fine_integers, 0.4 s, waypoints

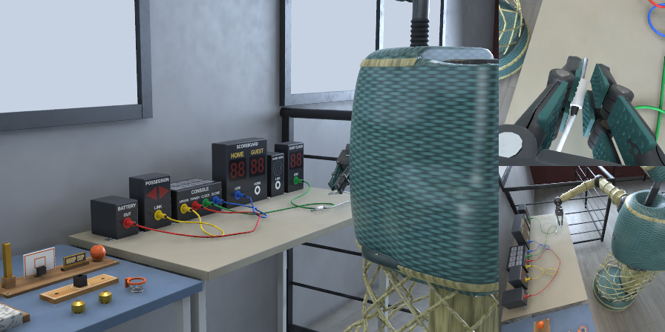R 640 -394 96, -8 72 -69, 99 11 0, 14. Base. Camera -849 1317 515, 74 -65 -15, -66 -75 0
64001,-39390,9628,-16303,-18182,-7035,1360,0,0,0

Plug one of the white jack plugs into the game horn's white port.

70789,-41304,13540,-20580,-14532,-8931,0,5,0,1
